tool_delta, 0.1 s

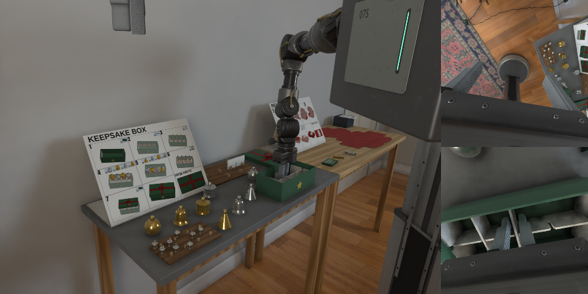R 271 503 1164, 0 100 0, 70 0 72, 17. L -126 -28 460, -1 100 0, -8 0 100, 110. Base. Camera 546, 1 31 95, 100 -3 0

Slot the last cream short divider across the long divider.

R500500497500500500500 L500500500 B500500500
